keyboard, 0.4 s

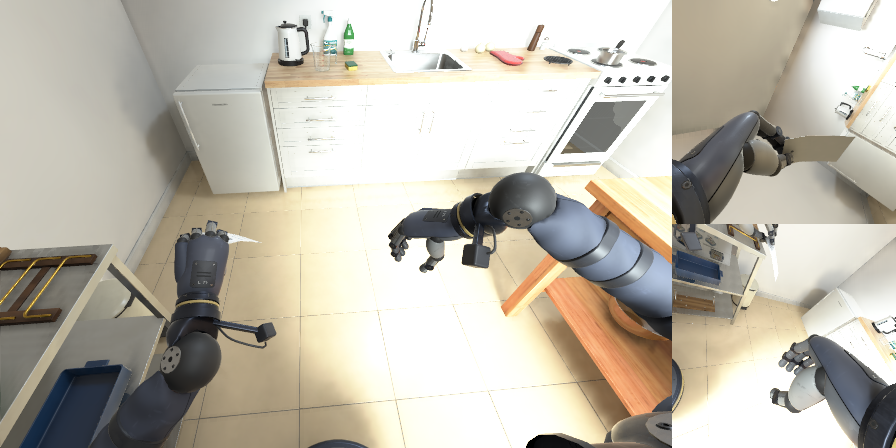R 146 430 320, 0 100 0, -81 0 58, 35, tips 15 22 124, 21 71 125, 4 72 125, -12 73 121, -27 74 109. L -232 393 343, -40 40 82, -25 82 -52, 0, tips 15 -40 125, 24 -53 126, 6 -52 125, -10 -42 61, -22 -40 55. Base. Head -9 46. Camera 610, 0 72 70, 100 0 0

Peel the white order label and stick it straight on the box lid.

R> x1 B 6 0 0.2
